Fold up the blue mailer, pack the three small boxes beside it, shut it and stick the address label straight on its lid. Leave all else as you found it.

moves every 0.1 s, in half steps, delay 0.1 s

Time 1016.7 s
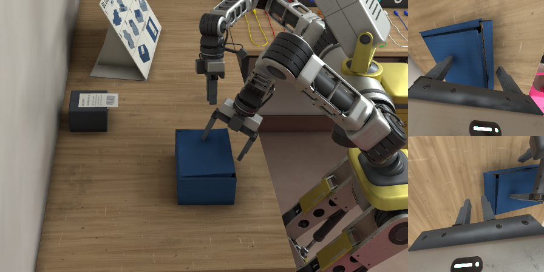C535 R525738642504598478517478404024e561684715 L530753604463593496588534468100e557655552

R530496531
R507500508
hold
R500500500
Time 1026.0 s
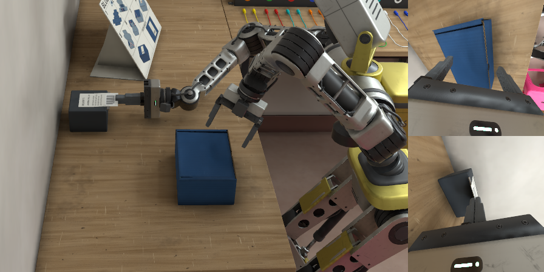C535 R453751662400500490500400500000e556720710 L532742603464593496587532464100e561649545

R514450471 L495492450494534490460
R522462450 L495492450496532489460e510512432
R529470430 L495492450496532489460
R534472423e474494475 L495492450494534490470
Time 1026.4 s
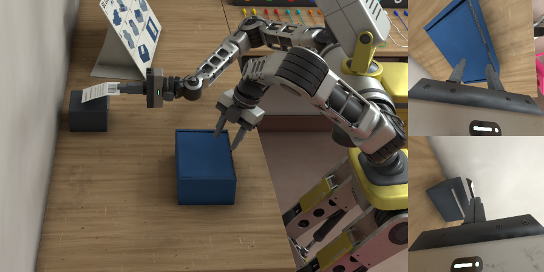C535 R456740655400500490500400500000e556716712 L531740591472596501577524441030e562652529

R531474429e473494474 L495492450494534490500
R519486457 L495490450494534490500
L495490450494534490500
R500500500 L495492450494534490500
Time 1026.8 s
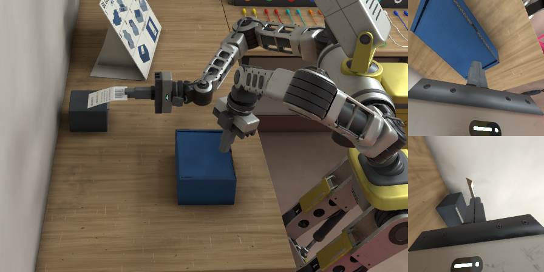C535 R462735641400500490499400500000e551715707 L530738580480598504561515422000e564657515

L495492450494532490500
L495492450494532490500
L494490448494534490500e516514468
L495490447494534490500
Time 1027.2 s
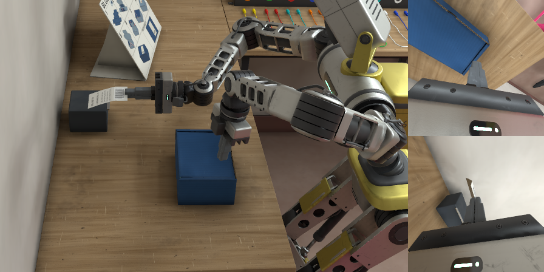C535 R462735641400500490500400500000e551715707 L529736569489599504541508409000e567662506

L494490448494534490500
L495492450494534490500
L496492452495530491500
L498496471497518495500
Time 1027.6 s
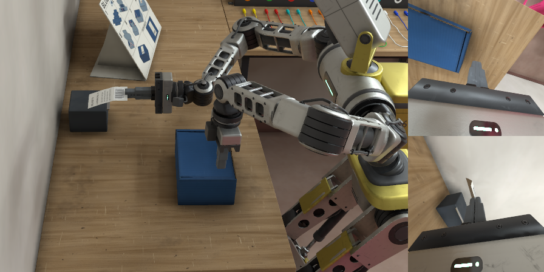C535 R462735641400500490500400500000e551715707 L527734558498600501516502401000e571666499

L500498491
hold
hold
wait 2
B496500497
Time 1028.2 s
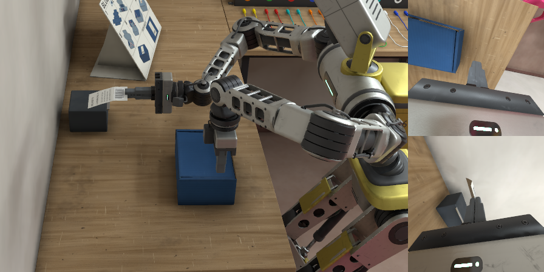C535 R462735641400500490500400500000e551715707 L527733554500600500508500400000e571667498

B484500489
B468501479
R504496502 L504498502498502501500 B456501471
R504496502 B450501467
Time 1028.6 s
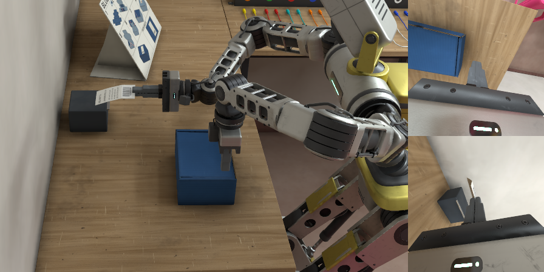C535 R470735647400501494499400500000e561715710 L532733557500600500505500400000e575667500

L498500501500500500500 B451501468
B460501473
B474501483
R496504498 L499502498 B491501493
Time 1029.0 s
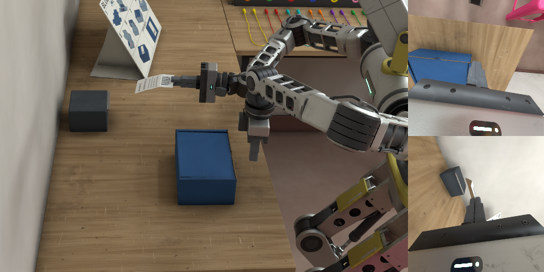C535 R496734662400500503500400500000e593715716 L549733567500600500495500400000e585667506

hold
hold
hold
hold
